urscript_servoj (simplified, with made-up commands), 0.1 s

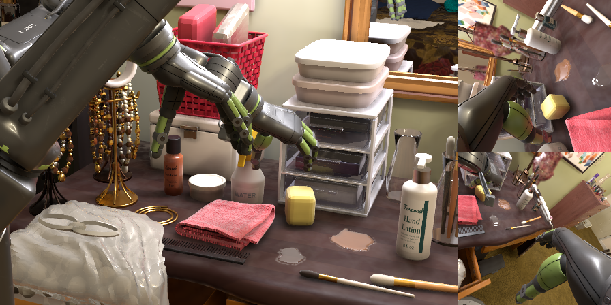R joints 138 5 -102 114 -84 76 -73, 356 67 1113, 0 0 -100, 100 0 0, 96, tips 15 -12 123, 21 106 124, 4 106 125, -13 107 122, -28 104 102. L joints 111 54 -124 99 52 -46 33, 599 329 974, 24 41 -88, -91 40 -6, 81, tips 15 2 124, 21 -93 126, 4 -94 125, -12 -94 122, -28 -96 107. Torso joints 412. Camera 97 -798 1410, 31 89 -32, 95 -32 2
right: servoj([2.4004, 0.0911, -1.7744, 1.9821, -1.4745, 1.3293, -1.2803])
right: rq_move(0)
right: set_thumb([0.015, -0.012, 0.123])
right: set_index([0.021, 0.106, 0.124])
right: set_middle([0.004, 0.106, 0.125])
right: set_ring([-0.013, 0.107, 0.122])
right: set_little([-0.028, 0.104, 0.102])
left: servoj([1.9437, 0.9367, -2.1578, 1.7206, 0.9062, -0.8069, 0.5844])
left: rq_move(41)
left: set_thumb([0.015, 0.002, 0.124])
left: set_index([0.021, -0.093, 0.126])
left: set_middle([0.004, -0.094, 0.125])
left: set_ring([-0.012, -0.094, 0.122])
left: set_little([-0.028, -0.096, 0.107])
set_torso([0.412])

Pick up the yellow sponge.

right: servoj([2.4011, 0.0908, -1.7735, 1.9828, -1.4737, 1.3297, -1.2794])
left: servoj([1.8648, 0.8838, -2.1480, 1.6134, 0.8820, -0.7418, 0.5930])
left: rq_move(55)
left: set_thumb([0.015, -0.004, 0.125])
left: set_index([0.021, -0.092, 0.126])
left: set_middle([0.004, -0.093, 0.125])
left: set_ring([-0.013, -0.093, 0.122])
left: set_little([-0.027, -0.093, 0.107])
